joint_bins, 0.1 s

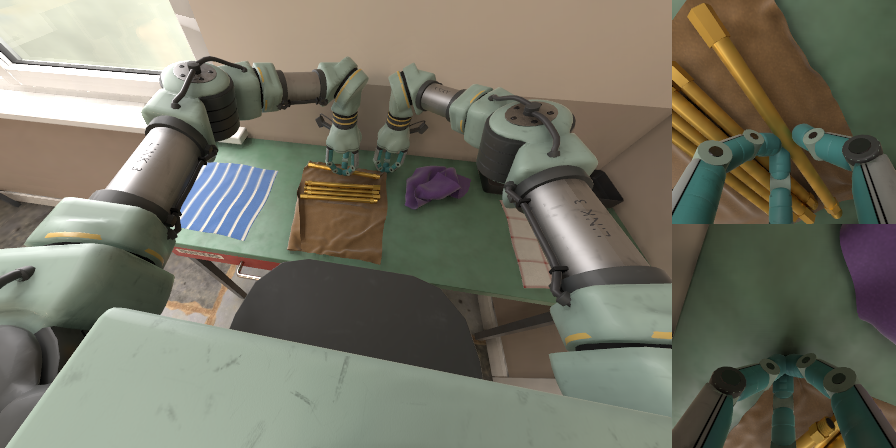R joints 91 2 -108 41 -104 92 10, 653 -49 759, 3 1 -100, -100 -2 -3, 0, tips 0 -5 148, 5 4 147, -9 4 148. L joints 93 14 -103 66 -111 96 18, 600 79 777, 0 0 -100, 100 -8 0, 9, tips 0 17 147, 6 -8 144, -7 -8 144. Torso joints 220. Base. Head 10 56. Camera 97 13 1243, 55 10 -83, 17 -99 0

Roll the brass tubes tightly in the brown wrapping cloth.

128 128 128 128 128 128 128 88 128 128 128 128 128 128 128 128 128 129 130 129 135 127 128 138 0 128 128 128 128 128 128 128 128 128 128 128 128 128 128 128
